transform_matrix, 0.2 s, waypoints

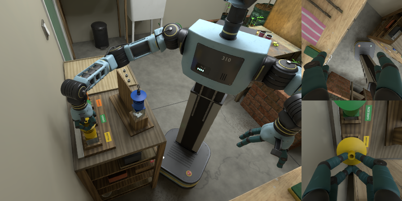R 554 -374 1020, 0 0 -100, -80 59 0, 11, tips 18 -14 130, 19 13 130, -19 5 130, -19 -4 130. L 341 278 1153, 0 0 -100, 0 -100 0, 112, tips 19 66 131, 19 -66 131, -19 -66 131, -19 66 131. Base. Camera 811 91 1708, -59 -33 -74, -54 84 5
right matrix: -0.594 -0.804 0.003 0.554 -0.804 0.594 -0.001 -0.374 -0.001 -0.003 -1.000 1.020; gripper: 0.011; thumb: 0.018 -0.014 0.130; index: 0.019 0.013 0.130; middle: -0.019 0.005 0.130; ring: -0.019 -0.004 0.130
left matrix: 1.000 0.000 -0.002 0.341 0.000 -1.000 0.001 0.278 -0.002 -0.001 -1.000 1.153; gripper: 0.112; thumb: 0.019 0.066 0.131; index: 0.019 -0.066 0.131; middle: -0.019 -0.066 0.131; ring: -0.019 0.066 0.131
base: 0.000 0.000 0.000

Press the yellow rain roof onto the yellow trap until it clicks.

right matrix: -0.594 -0.804 0.003 0.554 -0.804 0.594 0.000 -0.373 -0.002 -0.003 -1.000 1.016; gripper: 0.000; thumb: 0.018 0.006 0.121; index: 0.019 -0.017 0.112; middle: -0.019 -0.021 0.112; ring: -0.019 0.023 0.111
